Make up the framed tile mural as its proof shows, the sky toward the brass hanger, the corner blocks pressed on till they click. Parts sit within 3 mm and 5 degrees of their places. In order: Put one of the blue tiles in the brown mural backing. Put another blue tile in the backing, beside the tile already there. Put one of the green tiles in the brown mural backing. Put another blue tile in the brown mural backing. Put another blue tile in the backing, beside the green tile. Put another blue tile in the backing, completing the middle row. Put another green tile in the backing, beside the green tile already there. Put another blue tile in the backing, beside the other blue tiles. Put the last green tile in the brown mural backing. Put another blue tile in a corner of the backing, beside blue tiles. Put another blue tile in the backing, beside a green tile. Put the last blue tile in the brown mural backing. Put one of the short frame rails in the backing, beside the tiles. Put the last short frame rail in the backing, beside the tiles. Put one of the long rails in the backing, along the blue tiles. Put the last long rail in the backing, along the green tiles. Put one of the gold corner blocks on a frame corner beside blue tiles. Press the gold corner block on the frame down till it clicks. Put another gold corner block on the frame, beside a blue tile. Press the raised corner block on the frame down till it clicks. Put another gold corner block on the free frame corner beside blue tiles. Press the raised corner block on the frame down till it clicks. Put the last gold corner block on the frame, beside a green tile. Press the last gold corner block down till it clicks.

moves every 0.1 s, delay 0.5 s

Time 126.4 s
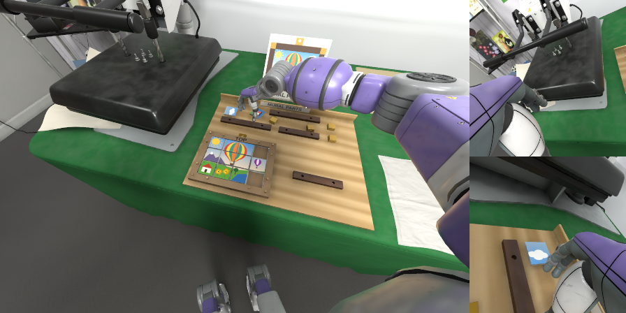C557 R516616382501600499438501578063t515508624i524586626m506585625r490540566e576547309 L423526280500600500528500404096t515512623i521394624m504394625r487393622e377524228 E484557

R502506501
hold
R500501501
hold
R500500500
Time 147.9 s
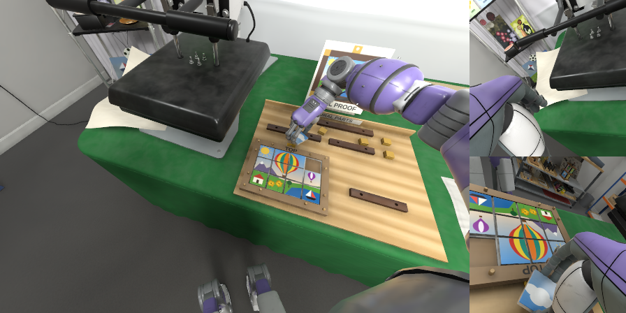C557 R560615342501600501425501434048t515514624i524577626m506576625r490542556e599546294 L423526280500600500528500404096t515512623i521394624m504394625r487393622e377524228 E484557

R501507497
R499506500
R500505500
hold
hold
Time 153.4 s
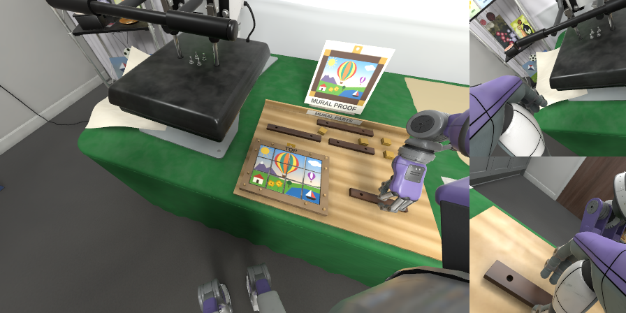C557 R611621292500600500468500405038t515521624i524574626m507573626r490541565e621526264 L423526280500600500528500404096t515512623i521394624m504394625r487393622e377524228 E484557

hold
hold
Rt500505500i500494500m500494500
Rt500511500i500488500m500489500
Rt500503500i500498500m500498500
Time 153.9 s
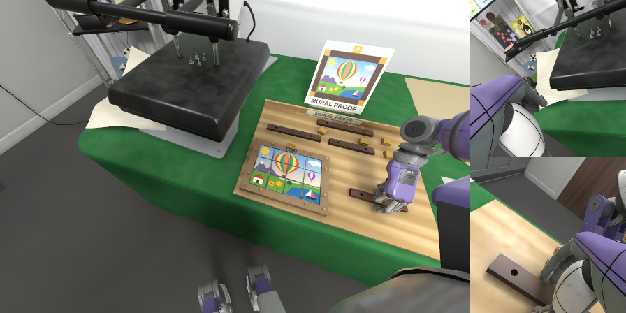C557 R611624292500600500468500405040t515520624i524574626m507574625r490541566e621527265 L423526280500600500528500404096t515512623i521394624m504394625r487393622e377524228 E484557

Rt500508499i500497499m500497499r500500498
Rt501512497i499495498m499495498r500500497
Rt501514496i499492498m499492497r500500497
Rt501512497r500500497
Rm500494498r500500497
R500497500
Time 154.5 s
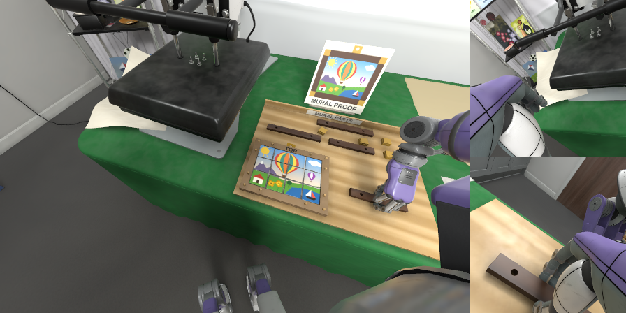C557 R611624292500600500468500405027t515526624i524568626m507568626r490541566e621527265 L423526280500600500528500404096t515512623i521394624m504394625r487393622e377524228 E484557

R500492500r500500497
R500487500500501500500
R499483500500502500500
R492482503500509500500r500501498
R482484506500520500500
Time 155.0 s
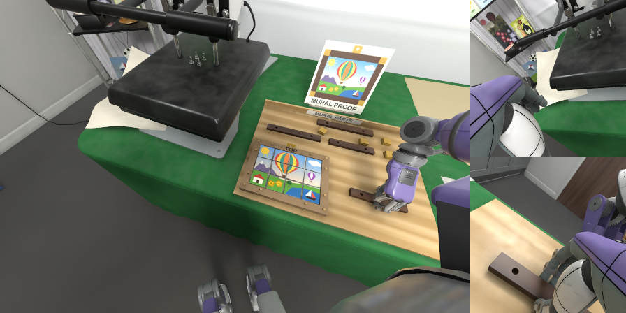C557 R611624292500600500468500405023t515529624i523566625m506566625r490541561e621527265 L423526280500600500528500404096t515512623i521394624m504394625r487393622e377524228 E484557

R471488511500533500500
R461492514500545501500t500512497r500501499
R455496516500552501500e503494489
R453498517500555501500
R453499517501554501500
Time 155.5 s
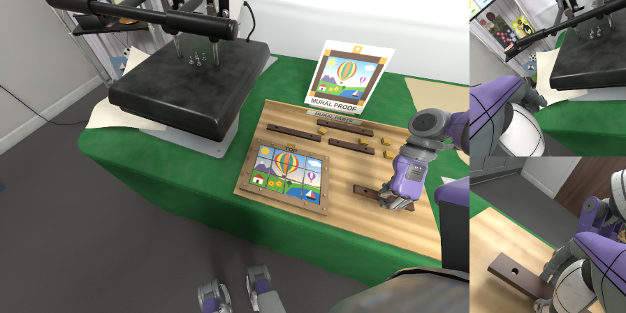C557 R609617293501600500460500408023t515529624i523566625m506566625r490541558e622523262 L423526280500600500528500404096t515512623i521394624m504394625r487393622e377524228 E484557

R453501516500554500500
R460502514500546501500
R470503511501535501500
R481504507501522501500
R491505503501510501500
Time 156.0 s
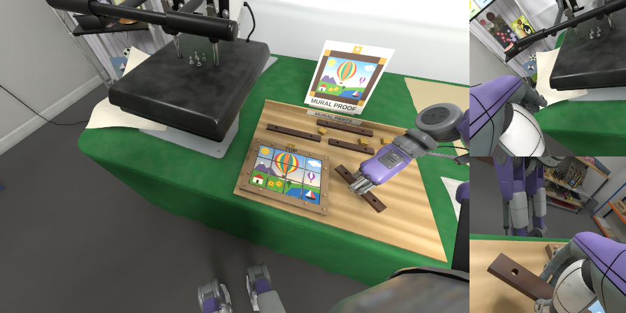C557 R588614301500600500405500469023t515529624i523566625m506566625r490542556e623519257 L423527280500600500528500404096t515512623i521394624m504394625r487393622e377524228 E484557

R497505501
R500504500
R500503500
hold
hold
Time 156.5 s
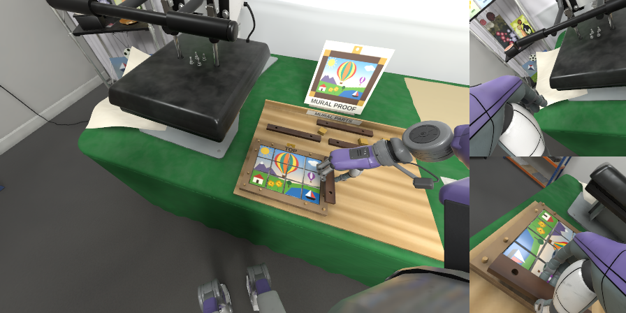C557 R572616307500600499405500531023t515529624i523566625m506566625r490542556e623517256 L423527280500600500528500404096t515512623i521394624m504394625r487393622e377524228 E484557

hold
R501502500
R502504499
R502505499
R501505500
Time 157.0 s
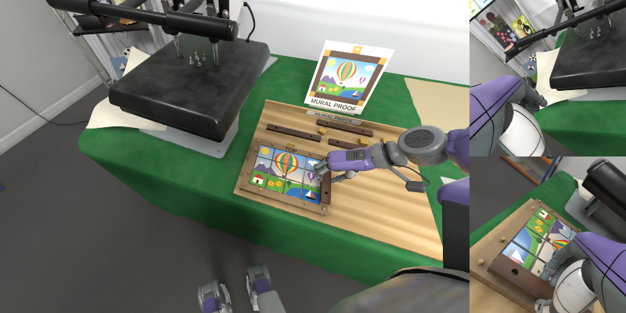C557 R572617307499600500405499532023t515529624i523566625m506566625r490542556e623518257 L423527280500600500528500404096t515512623i521394624m504394625r487393622e377524228 E484557

R500505500
R499505500
R499504500
R500502500
hold
hold
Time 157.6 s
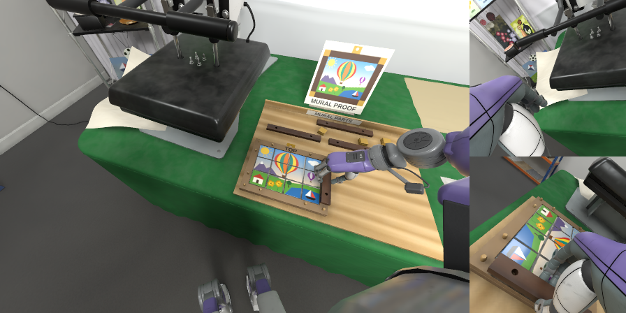C557 R573619307500600500405500532023t515529624i523566625m506566625r490542556e623519257 L423527280500600500528500404096t515512623i521394624m504394625r487393622e377524228 E484557

Rt501506498i500497499m500497499
R500500500t501500500i500500501m500499500
Rt500499500i500501500m500501500
R500499500t500499500i500502500m500502500
R500496500t500498500i500502500m500503500
R501493501500501500500t500498500i500503500m500503500
R504491504500505500500t500494500i500505500m500505500r500499503
R510490510500512500500r500499505
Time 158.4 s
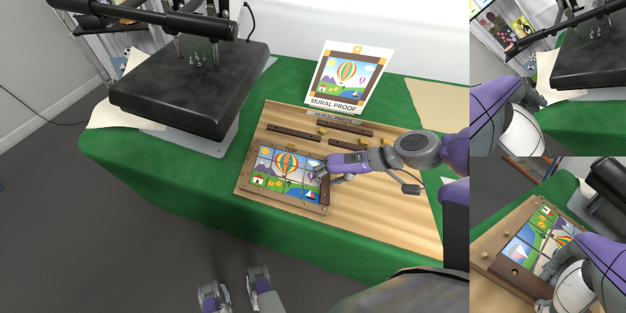C557 R573620306500600500405500532024t515527624i524567626m506567625r490542556e623520258 L423527280500600500528500404096t515512623i521394624m504394625r487393622e377524228 E484557

R522490523500527500500t500495500i500503500m500503500r500499505
R533491533500538500500r500499506
R531494531500536500500r500499505
R523498523500527500500
R517499518500521500500
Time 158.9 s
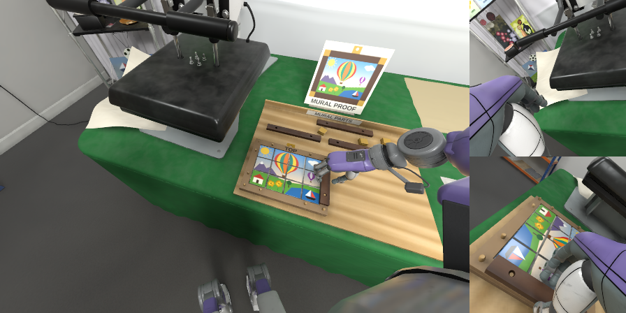C557 R574618308500600500407500536034t515523624i524572625m506572625r490542558e623517256 L423527280500600500528500404096t515512623i521394624m504394625r487393622e377524228 E484557

R517499517500520499500
R517499516500520499500
R517500517500520500500
R518501519500522500500
R520502520500524500500
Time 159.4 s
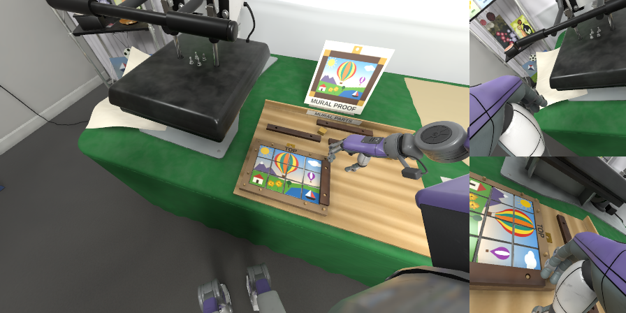C557 R587615321499600500439500579039t515520624i524573625m506574625r490540566e622512257 L423527280500600500528500404096t515512623i521394624m504394625r487393622e377524228 E484557

R520502520500524500500
R522502521500525500500
R527504526500531499500e471492542
R531507529500535499500e461496552
R522509523500527499500e465501544
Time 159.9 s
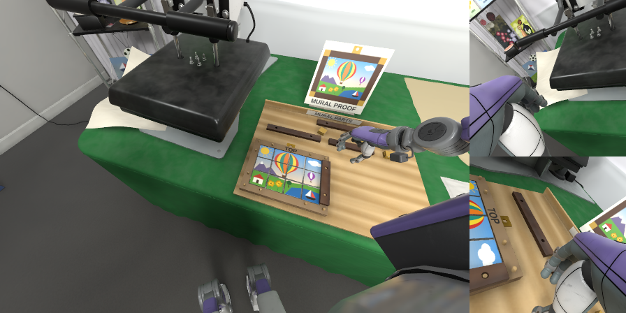C557 R596614330500600500472500596039t515520624i524573625m506574625r490540566e615503271 L423527280500600500528500404096t515512623i521394624m504394625r487393622e377524228 E484557

R511509512501515500500e478506527
R504508503
R502507500
R500504500
hold
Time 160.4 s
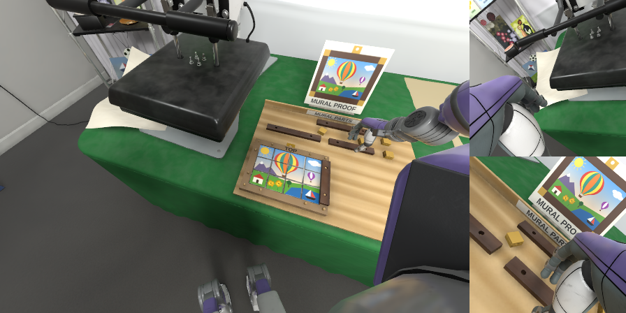C557 R609616343500600500524500597039t515520624i524574625m506574625r490540566e601501291 L423526280500600500528500404096t515512623i521394624m504394625r487393622e377524228 E484557

hold
hold
R500504500e496503505
R500508500e495506507
R500511500e495507507
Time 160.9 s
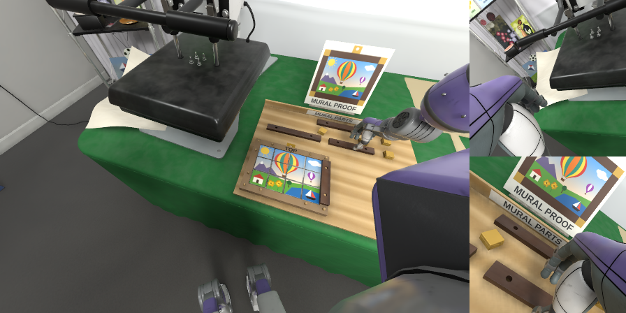C557 R610620345500600501532500595039t515520624i524574625m506574625r490540566e599503294 L423526280500600500528500404096t515512623i521394624m504394625r487393622e377524228 E484557

R501509500
R500507500
R500505499e496504505
Re496501504
hold
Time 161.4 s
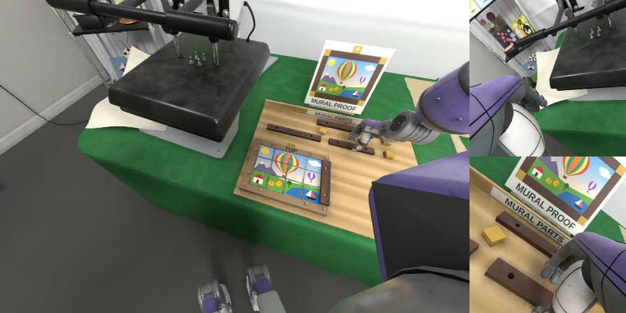C557 R610622345500600500531500595039t515520624i524574625m506574625r490540566e598505296 L423526280500600500528500404096t515512623i521394624m504394625r487393622e377524228 E484557

hold
hold
Rt500505500i500495500m500495500
Rt500510500i500489500m500489500
Rt500503500i500499500m500499500
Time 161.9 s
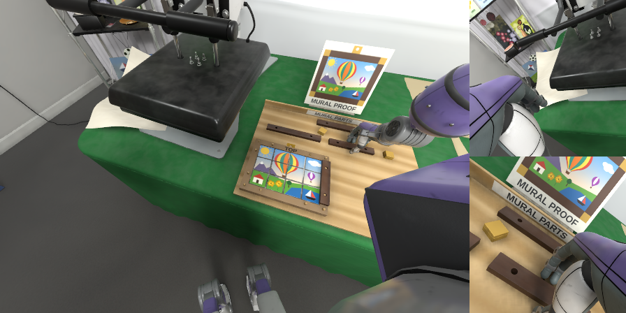C557 R610625345500600500531500595039t515520624i524574625m506574625r490540566e596507298 L423527280500600500528500404096t515512623i521394624m504394625r487393622e377524228 E484557

Rt501507499i500497499m500497499r500500498
Rt501512497i499496498m500496498r500500497
Rt501514497i499493498m500493498r500500497
Ri499493499r500500497
Rt501510498r500500497
R500497500m499494498
R500492500t501511497r500500497
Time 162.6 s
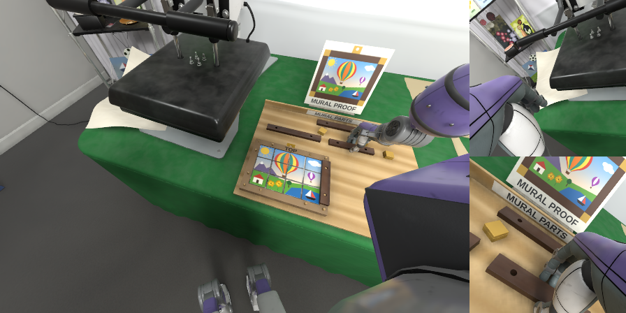C557 R610625345500600500531500595026t515527624i524568625m506568625r490540565e596507298 L423527280500600500528500404096t515512623i521394624m504394625r487393622e377524228 E484557

R500487500t501512497i500493499e492487502
R500484500e491485502
R494483499499497500500r500501498e493483499
R484483497499493500500e497482495
R468487494500486500500
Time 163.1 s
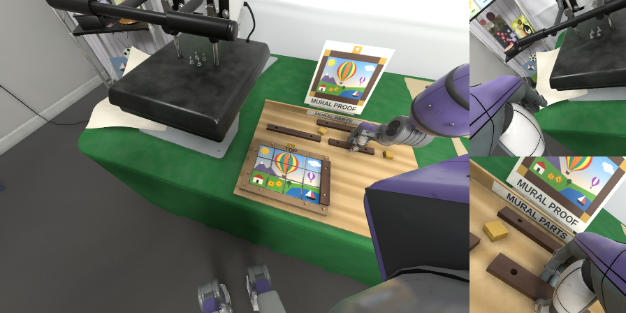C557 R610624345500600501531500595023t515529624i523566625m506566624r490540560e596506298 L423527280500600500528500404096t515512623i521394624m504394625r487393622e377524228 E484557

R451492491500478500500i499493498r500501499
R437496488500471500500
R428498486500466500500e492494503
R424500485500464500500e490497506
R424500485500464500500e487500509
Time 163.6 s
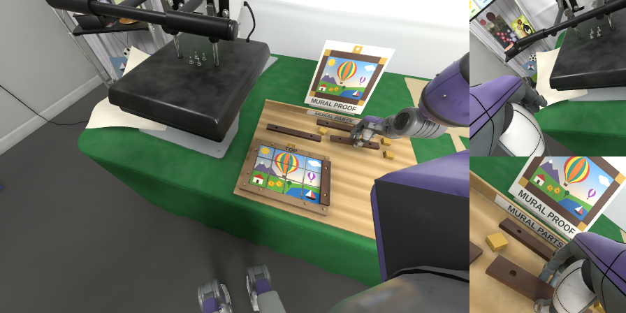C557 R606615344500600500525500597023t515529624i524566626m506566624r490541557e593497297 L423526280500600500528500404096t515512623i521394624m504394625r487393622e377524228 E484557

R423501485499464501500e493504507
R422500485499464501500e495509507
R424500485500464501500e489509511
R424500486500464501500e485512514
R429500487500467501500e481512515
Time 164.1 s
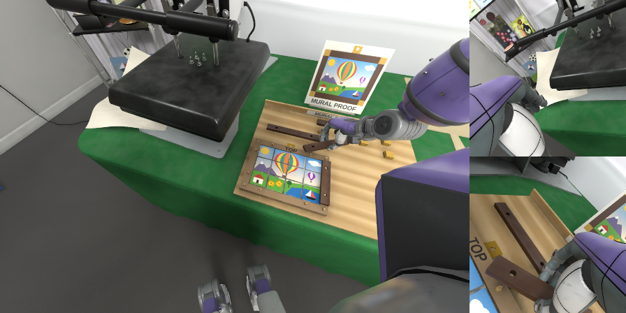C557 R572614337501600500470500596023t515529624i524566625m506566624r490542556e587494300 L423527280500600500528500404096t515512623i521394624m504394625r487393622e377524228 E484557

R436500488500470501500e479513515
R449502490500476500500e481514513
R468504494500485500500e491511508
R483504497499492501500e495510505
R494504500e501506502
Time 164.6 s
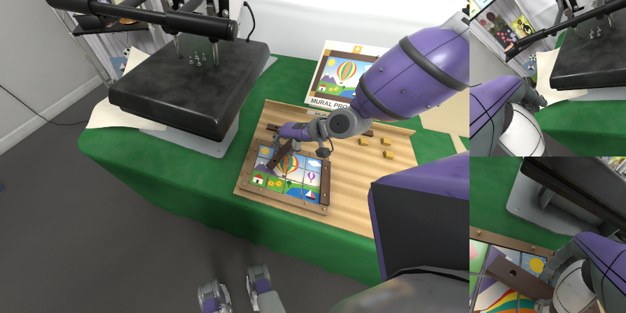C557 R533614330501600500419500559023t515529624i524566625m506566624r490542556e579498306 L423526280500600500528500404096t515512623i521394624m504394625r487393622e377524228 E484557

R499505500e502505501
R500505500e502505501
R500503500
hold
hold
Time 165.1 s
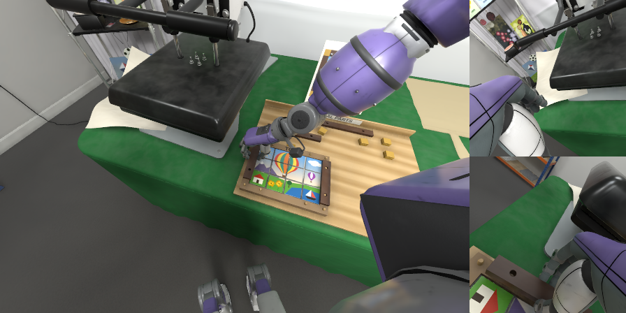C557 R514615326500600500405500531023t515529624i524566625m506566624r490542556e572503311 L423526280500600500528500404096t515512623i521394624m504394625r487393622e377524228 E484557

hold
R501501500501501500500
R502503500501502500500
R501505499e501505501
R500506499
